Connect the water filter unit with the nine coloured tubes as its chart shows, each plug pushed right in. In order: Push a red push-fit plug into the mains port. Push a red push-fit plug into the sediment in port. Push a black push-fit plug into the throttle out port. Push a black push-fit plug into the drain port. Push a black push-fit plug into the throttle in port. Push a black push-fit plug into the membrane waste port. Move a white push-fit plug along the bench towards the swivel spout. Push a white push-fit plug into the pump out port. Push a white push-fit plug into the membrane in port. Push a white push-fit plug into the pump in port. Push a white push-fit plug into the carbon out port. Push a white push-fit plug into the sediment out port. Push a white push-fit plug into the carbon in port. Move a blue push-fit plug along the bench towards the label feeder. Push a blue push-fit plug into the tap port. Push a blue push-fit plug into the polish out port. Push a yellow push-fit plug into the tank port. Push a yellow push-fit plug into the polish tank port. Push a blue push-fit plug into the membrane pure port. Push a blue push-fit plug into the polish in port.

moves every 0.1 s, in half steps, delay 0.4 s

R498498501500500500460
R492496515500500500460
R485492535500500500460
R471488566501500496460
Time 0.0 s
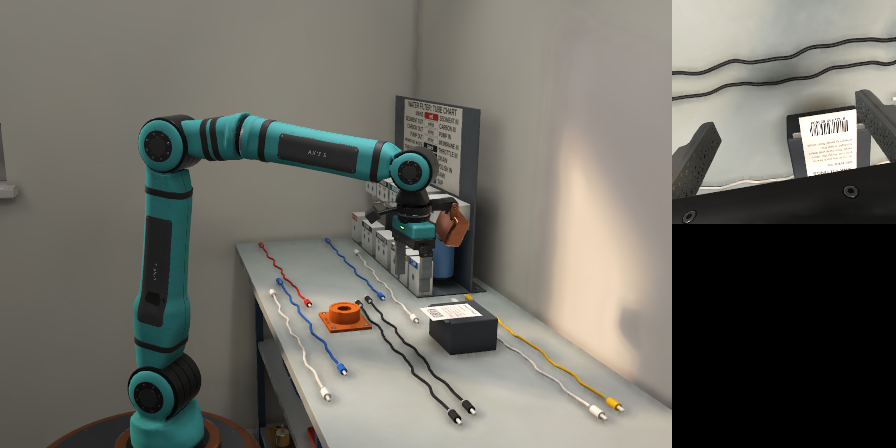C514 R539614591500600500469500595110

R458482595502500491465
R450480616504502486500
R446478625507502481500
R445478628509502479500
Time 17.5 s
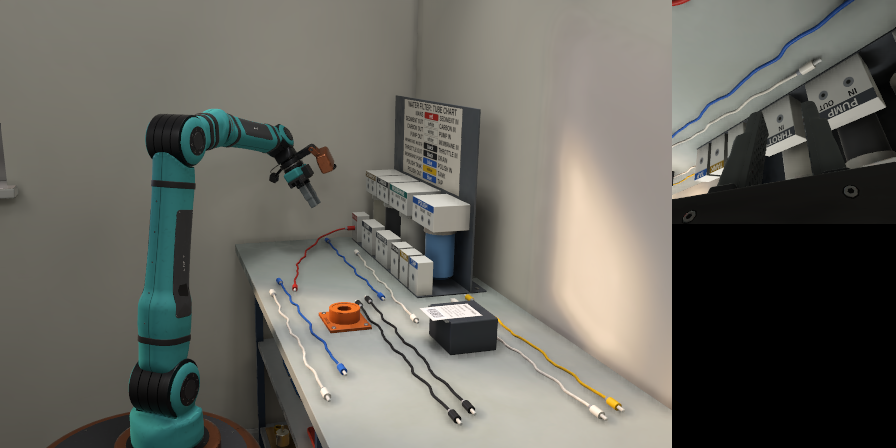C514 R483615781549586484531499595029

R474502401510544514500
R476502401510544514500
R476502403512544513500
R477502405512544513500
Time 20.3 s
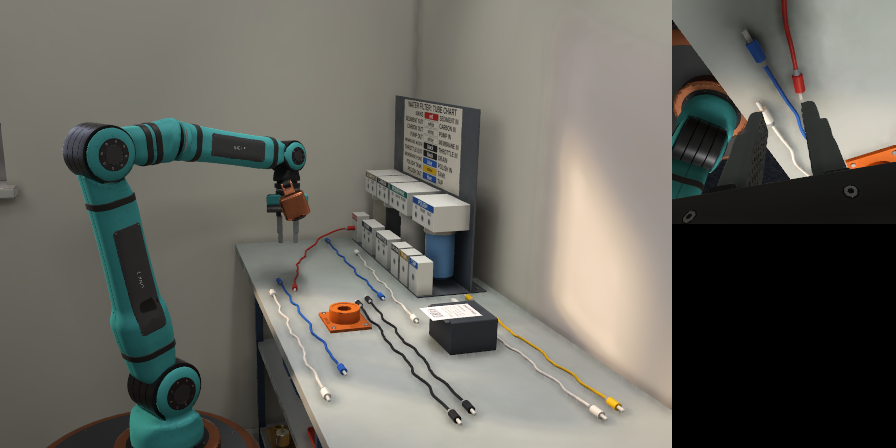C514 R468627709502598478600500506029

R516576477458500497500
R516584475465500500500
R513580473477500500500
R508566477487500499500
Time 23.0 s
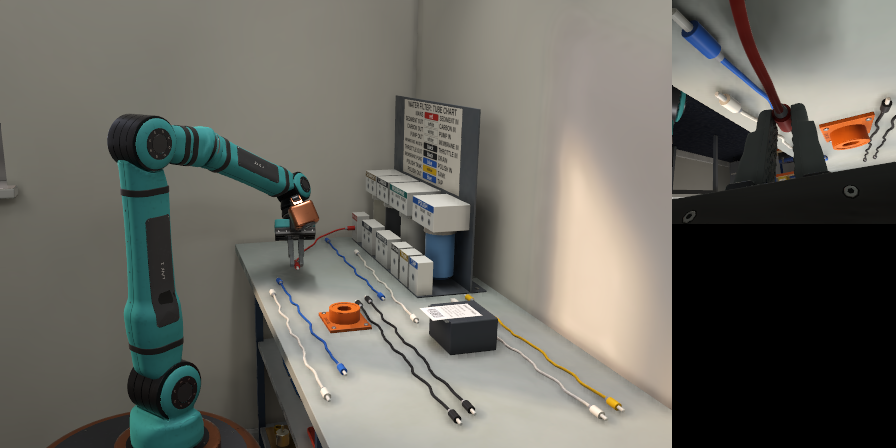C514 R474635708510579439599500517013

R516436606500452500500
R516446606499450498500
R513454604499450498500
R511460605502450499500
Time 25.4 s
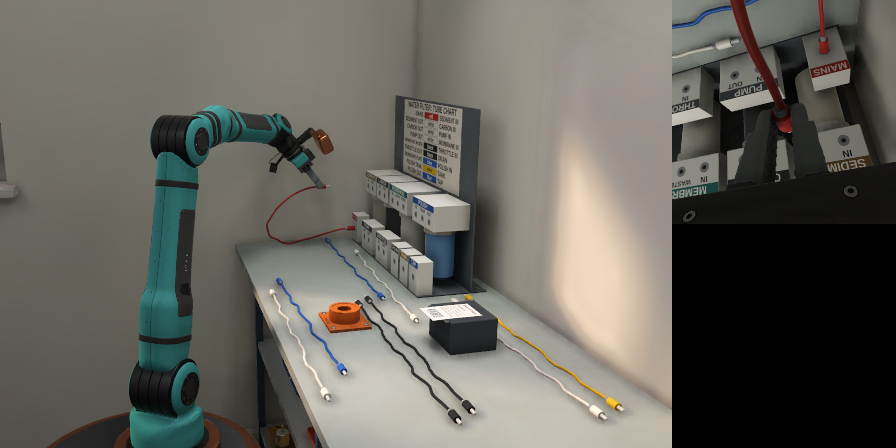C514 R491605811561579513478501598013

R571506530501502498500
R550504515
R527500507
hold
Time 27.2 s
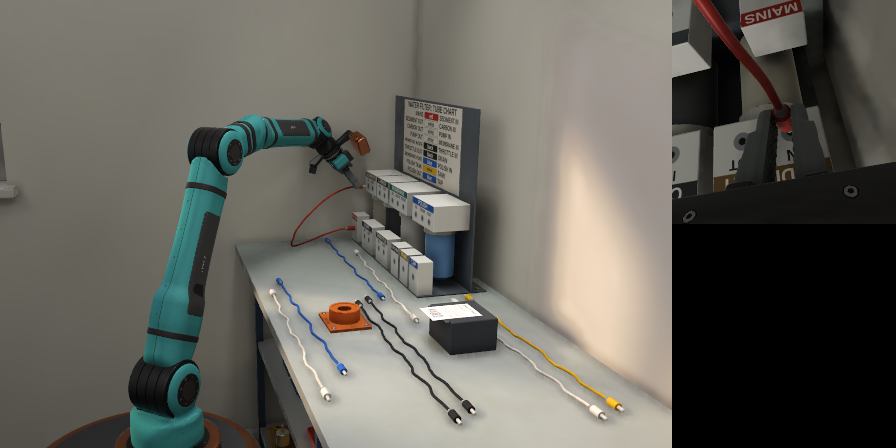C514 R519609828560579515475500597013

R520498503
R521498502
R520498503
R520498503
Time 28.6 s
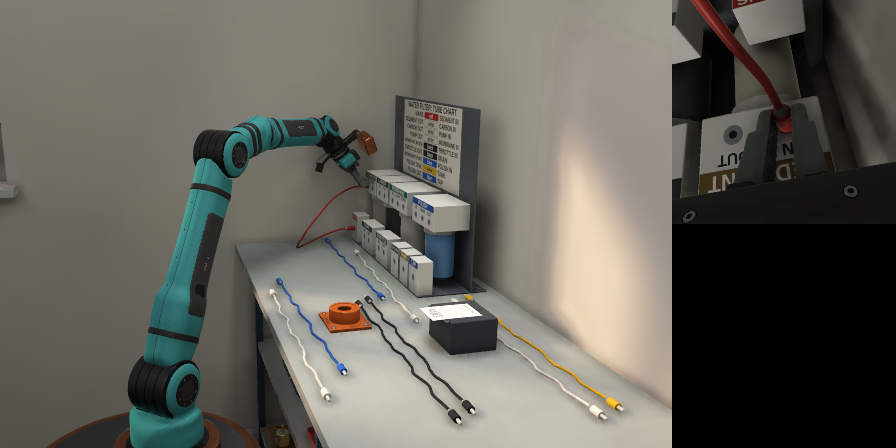C514 R524608829558580515475500597013

R485474490
R472454481500498500500
R453436457501492502500
R439432430499486504500
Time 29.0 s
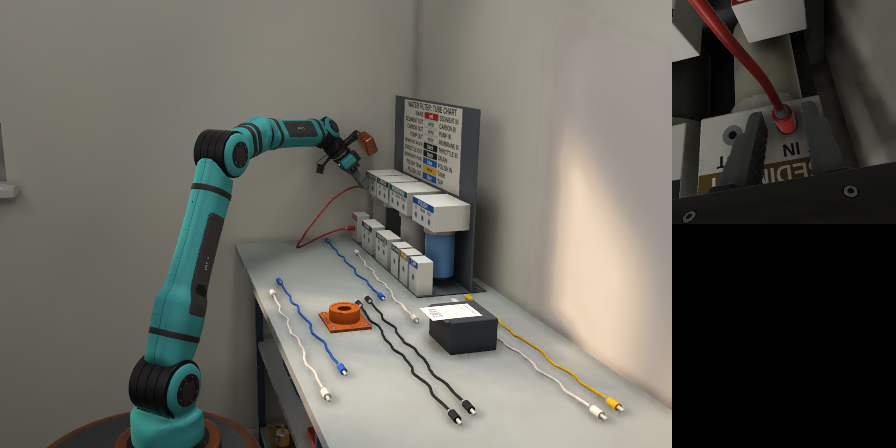C514 R524609829560579515475500597029

R436442400499478504500
R445458380499470504500
R461474370498464507500
R476484363498462507500
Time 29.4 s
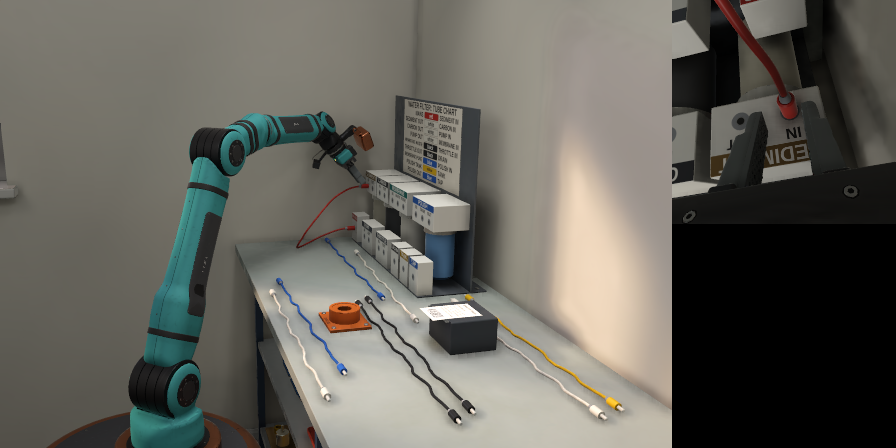C514 R519602826559579517472500596029

R488488362496460507500
R494490360496458507500
R499490359496458507500
R503494358496458507500
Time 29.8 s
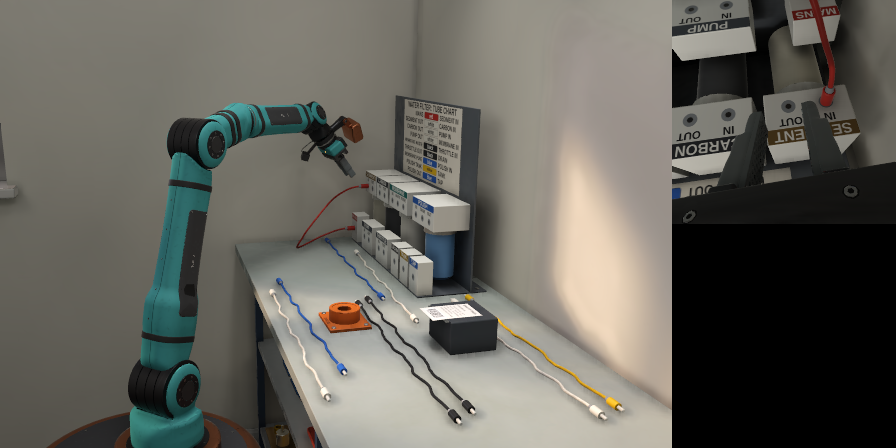C514 R511595806553581526456500590029

R508496359495458505500
R508498359495458505500
R508502359493458504500
R509504358493458504500
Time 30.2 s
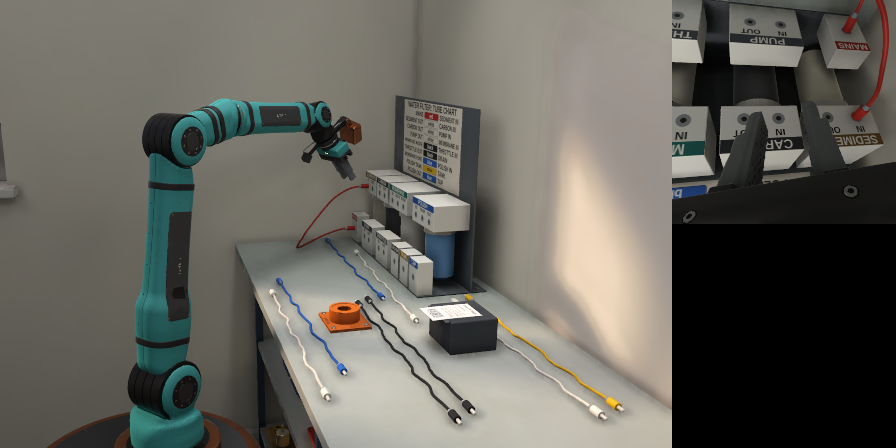C514 R510594783542584535436500576029

R509508358493458504500
R512512359493460504500
R512520359493460504500
R512524359493460504500
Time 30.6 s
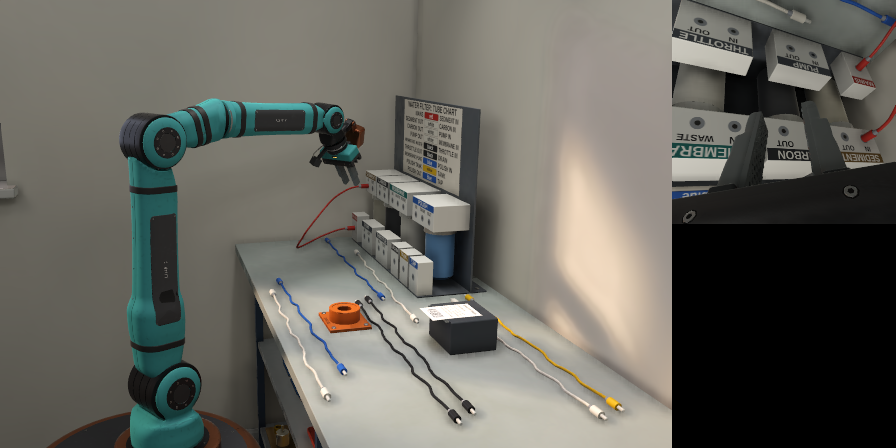C514 R512594759530586542419500558029

R510532360492462502500
R512538361492462502500
R511546364490464503500
R514552365490464503500
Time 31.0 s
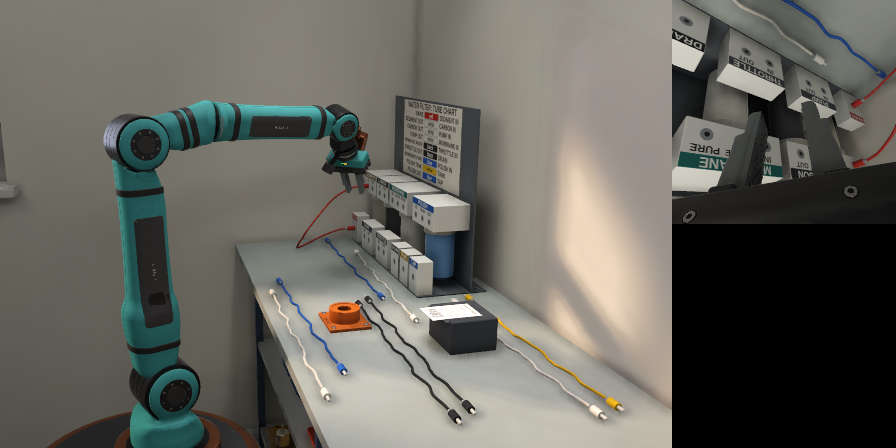C514 R515597735518588545407500537029

R513560370490466501500
R513566371492466500500
R512572376492468500500
R514580380492470500500
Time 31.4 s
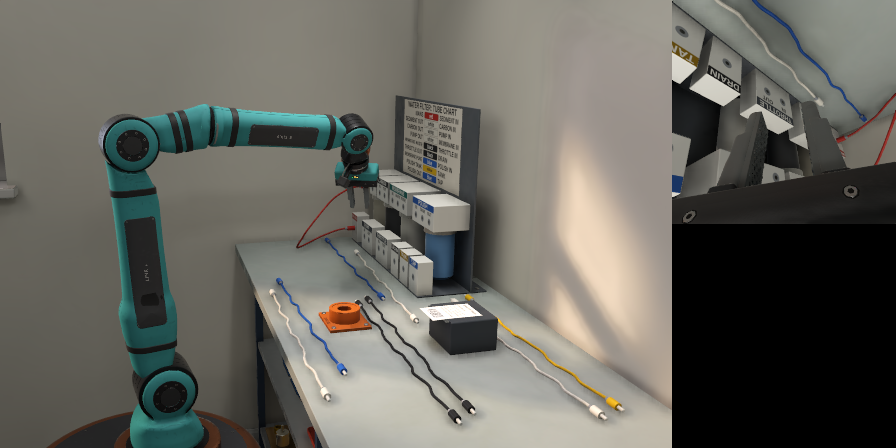C514 R517604712507589544401500516029

R513588386492472500500
R512594395492474500500
R510594410494480500500
R508586427494484500500
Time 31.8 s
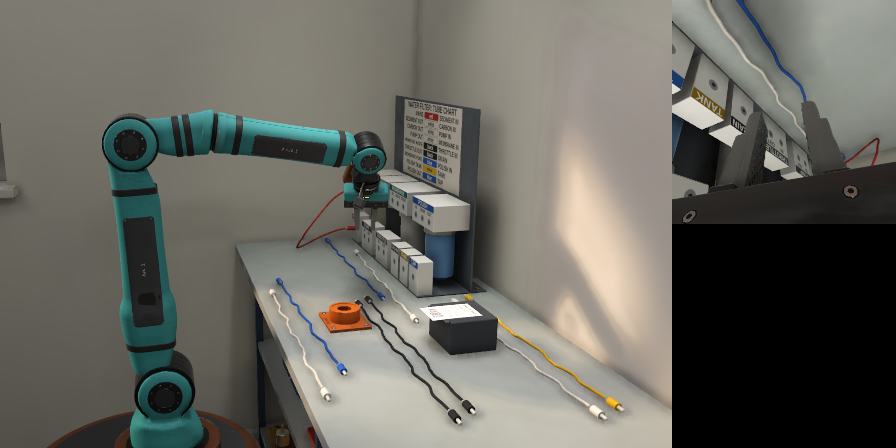C514 R520615691499591542400500496029

R505572451
R502554472496494501500
R499532488
hold
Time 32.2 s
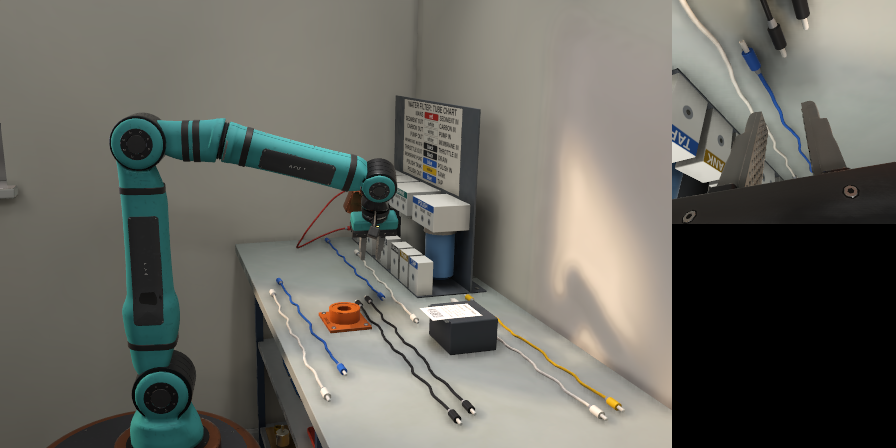C514 R522630674493592539402501482029

R499504498
hold
hold
hold
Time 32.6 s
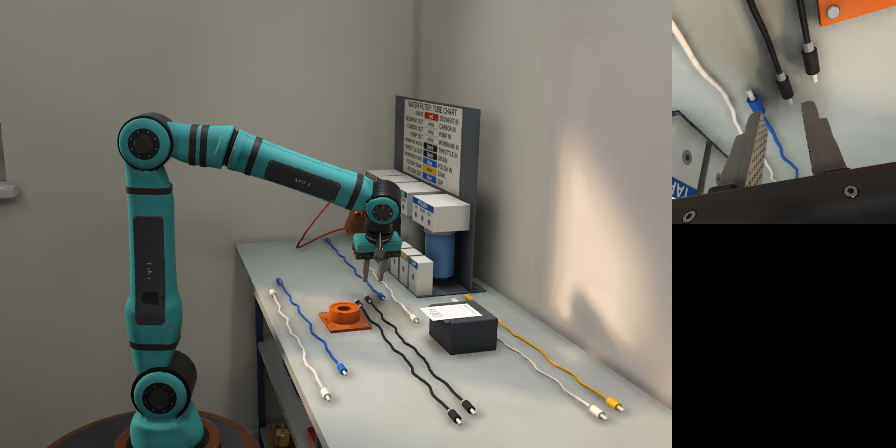C514 R523639669492592537402500478029

hold
hold
R499498502
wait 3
R496506501506498500500
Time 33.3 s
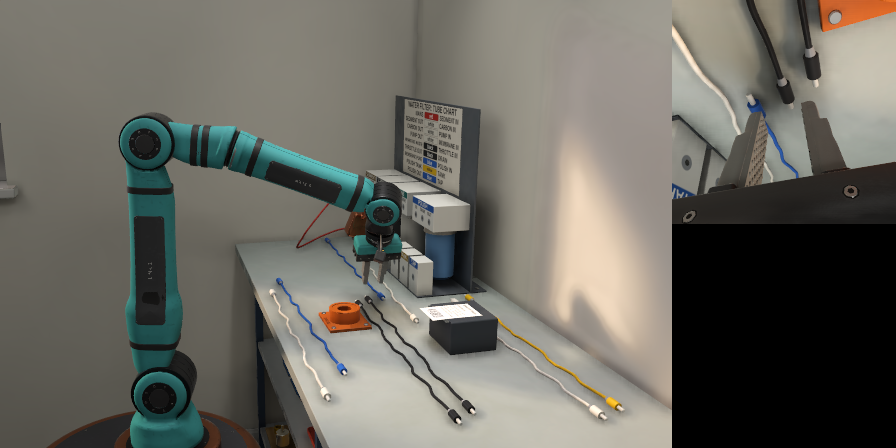C514 R523640669491593537402500478029

R497512503515498502500
R497516505526496505500
R496516507533496507500
R496516509536496509500
R495520512538496508500
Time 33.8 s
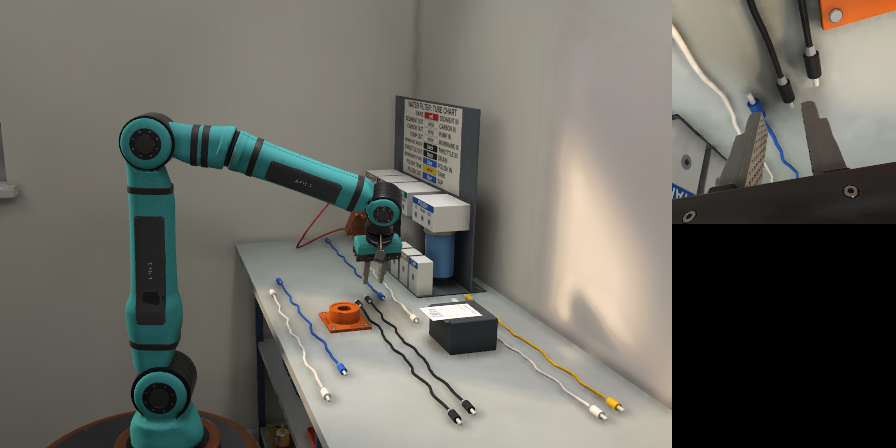C514 R523640670491592538402500478029

R494528516538494508500
R493536521536496509500
R492540523527496507500
R493540521
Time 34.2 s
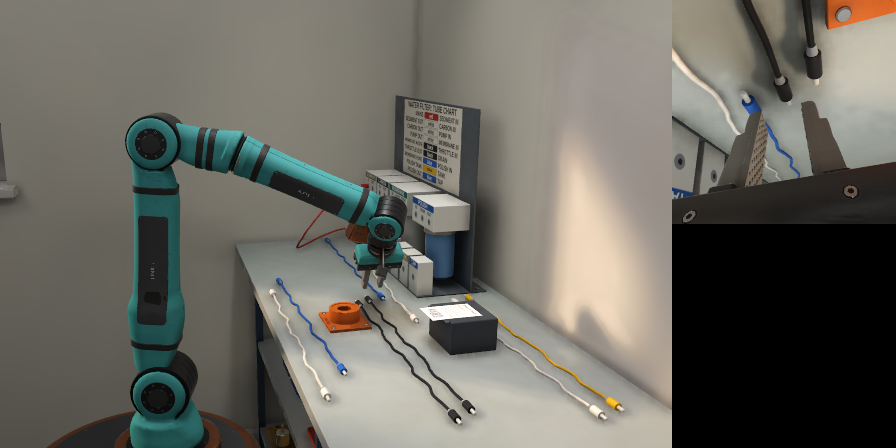C514 R522643671486583554403500476029

R494532516
R495522512
R495514505
R497508503
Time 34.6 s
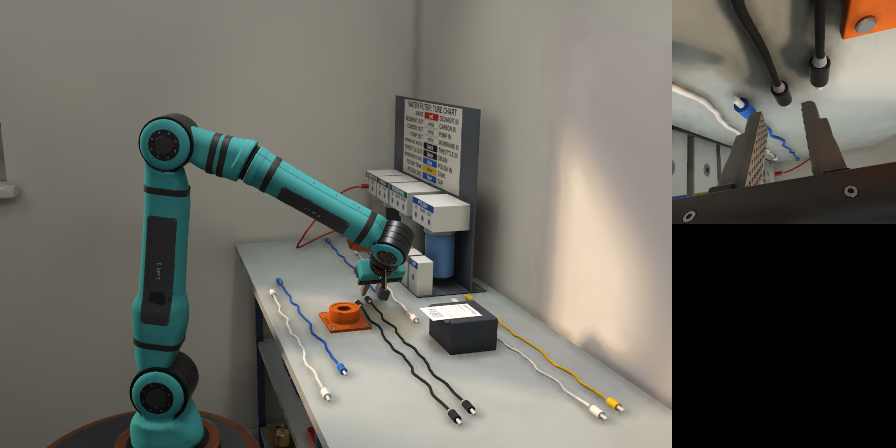C514 R522650674481571568404500473029

hold
hold
R498498501500500500471
hold
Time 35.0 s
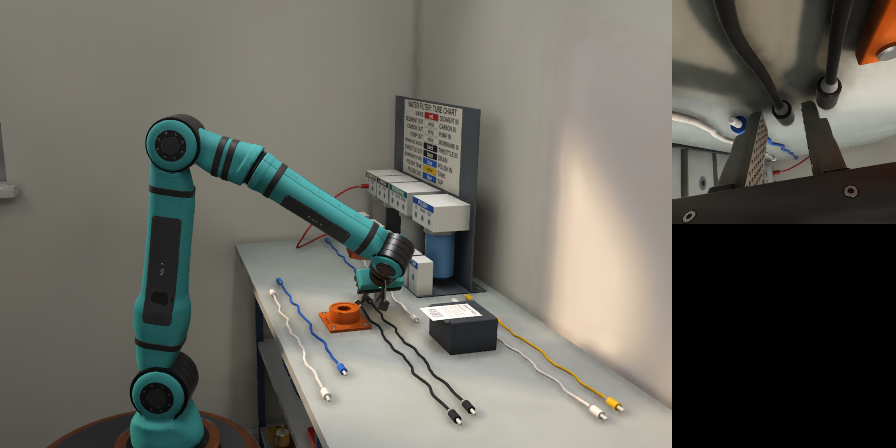C514 R521654676481570569404500473029

hold
hold
hold
hold
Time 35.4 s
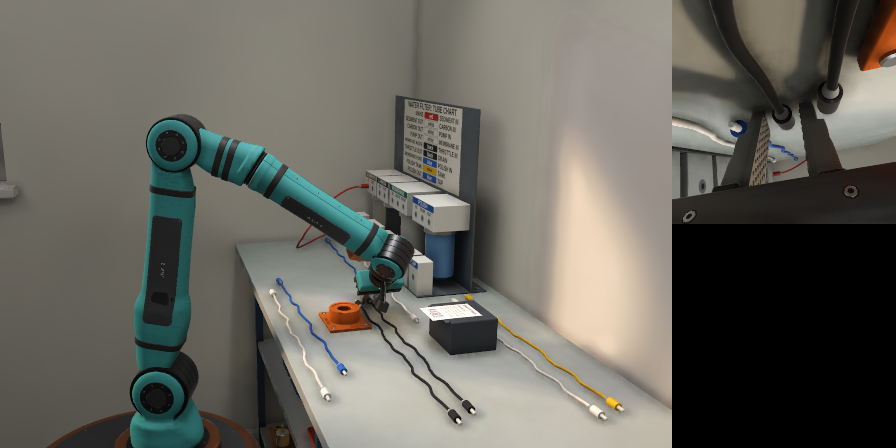C514 R521654676481570569404500473014

R497474503499502498500
R494450510500506500500
R485426529500518500500
R478420548500530500500
R471430565501540498500
R468448571501546498500
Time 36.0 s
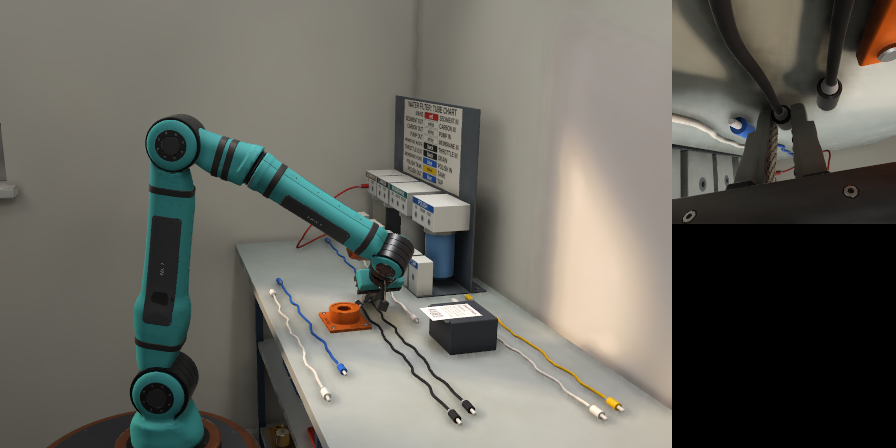C514 R521651677482570569403500474013

R467464574502548499500
R469474573502550499500
R469478573502550499500
R469482573501550498500
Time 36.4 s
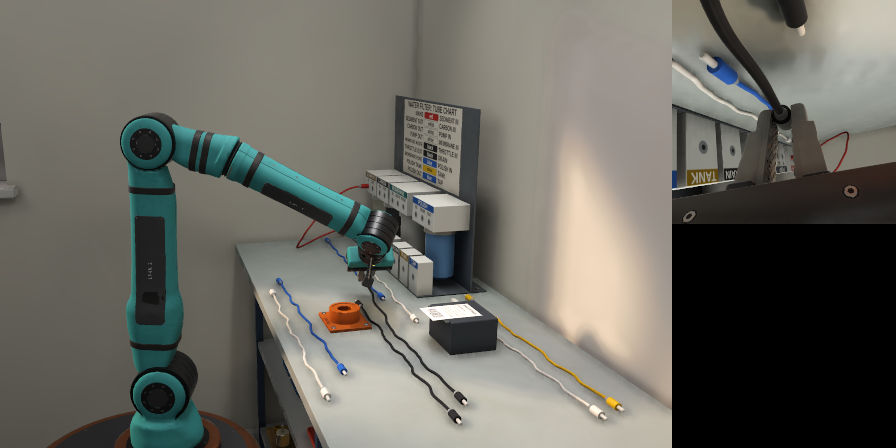C514 R517640686496570571400500494013

R469482573501550498500
R468484571501548498500
R470486571501548498500
R470490569502548499500
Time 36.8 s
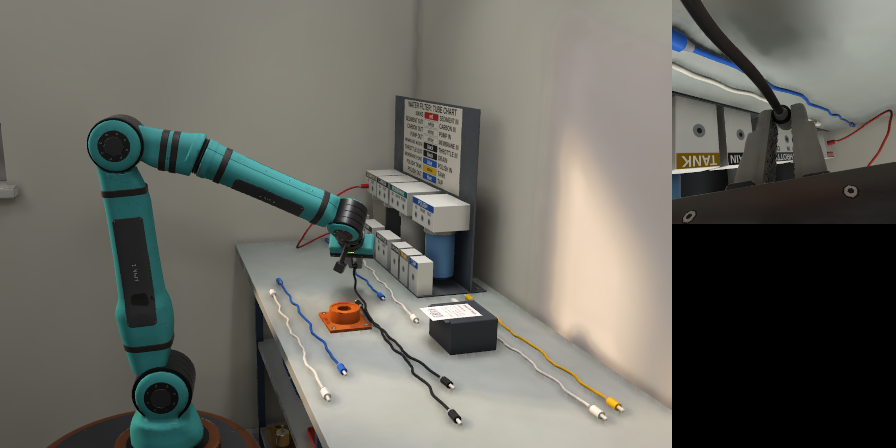C514 R512636698516570570403500522013

R473492566502548499500
R474492563501546498500
R479492558501542498500
R479492552501536498500
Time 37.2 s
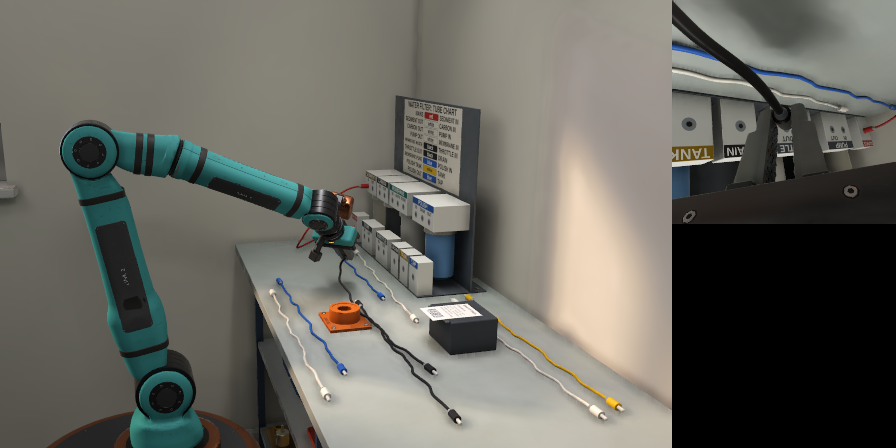C514 R507634710535570563413500549013

R482494547502532499500
R483496544502530499500
R485498544502530499500
R487498543502530499500
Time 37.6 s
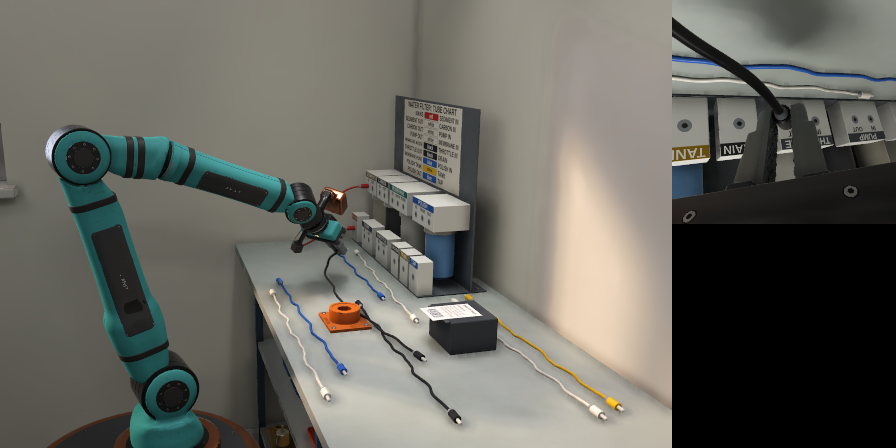C514 R503634720550570552428501569013

R490500544501530498500
R493502550499534498500
R497506555500536500500
R516516562502540499500
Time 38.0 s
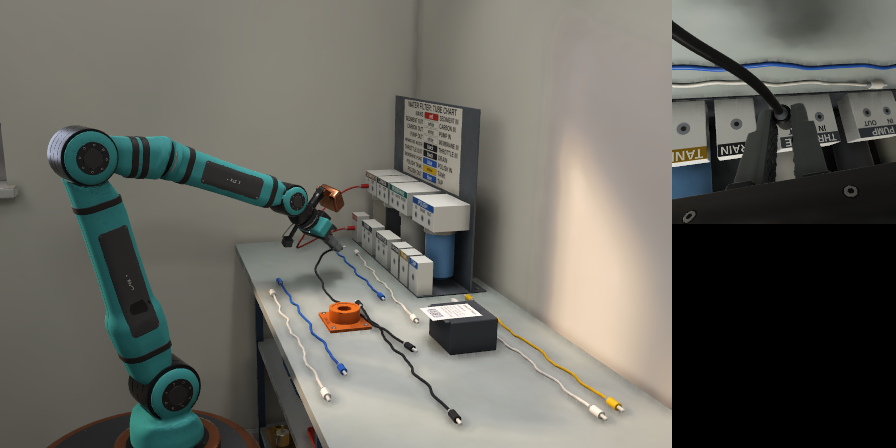C514 R501634728558569543441500581013

R538530568501542498500
R571538565501534498500
R597542556499524498500
R605536541
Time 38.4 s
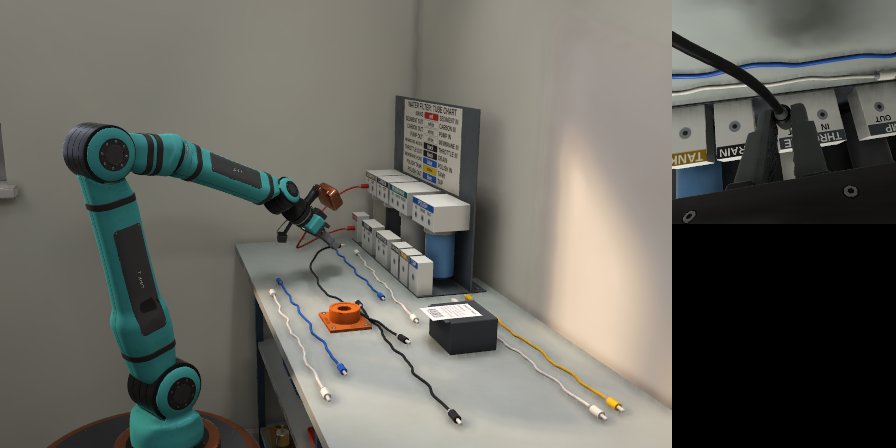C514 R500635737566569530458500591013

R598526528
R576516518
R555508509
R533502505
